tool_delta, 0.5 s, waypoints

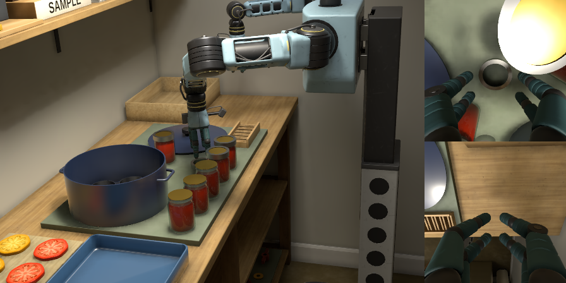R 68 568 2196, 0 100 0, 31 0 95, 13, tips 19 -14 131, 19 14 131, -19 14 131, -19 -14 131. L -82 698 1706, 1 100 0, 15 0 -99, 67, tips 19 42 131, 19 -41 131, -19 -42 131, -19 42 131. Base. Camera 777, -2 37 93, 100 6 0

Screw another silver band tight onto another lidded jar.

R499500500500500500499t500500500i500500500m500499500r500500500 L500500545500499500501t500500500i500500500m500500500r500500500 B500500500
